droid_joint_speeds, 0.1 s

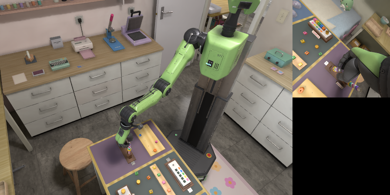R joints 45 3 52 -86 8, 625 -193 952, -42 8 -91, 89 -16 -42, 20, tips 15 29 124, 24 65 125, 7 65 125, -10 40 66. Torso joints 832. Base. Camera 1085 235 1925, -58 -42 -70, -62 79 5

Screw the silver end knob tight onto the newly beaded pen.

[0.13, -0.10, -0.25, 0.07, -1.87, 0.79, 0.000, 0.000, 0.000, 0.000, 0.000, 0.000, 0.000, 0.000, 0.000, 0.000, 0.000, 0.000, 0.000, 0.000, 0.000, 0.00]
